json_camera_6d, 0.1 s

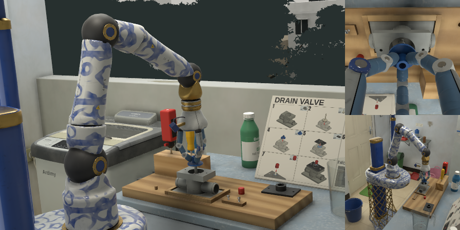R 68 128 1660, 7 97 21, -37 -17 91, 13, tips 0 -14 146, 13 7 146, -12 7 146. Base. Camera 1491, -7 -98 -20
{"arm": {"position": [0.068, 0.128, 1.660], "rotation": [-0.927, 0.146, -0.345, -0.367, -0.172, 0.914], "gripper": 0.013, "thumb": [0.000, -0.014, 0.146], "index": [0.013, 0.007, 0.146], "middle": [-0.012, 0.007, 0.146]}, "base": [0.000, 0.000, 0.000]}

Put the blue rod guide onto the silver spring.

{"arm": {"position": [0.069, 0.141, 1.662], "rotation": [-0.927, 0.148, -0.345, -0.368, -0.172, 0.914], "gripper": 0.000, "thumb": [0.000, -0.007, 0.142], "index": [0.002, 0.002, 0.141], "middle": [-0.002, 0.001, 0.141]}, "base": [0.000, 0.000, 0.000]}
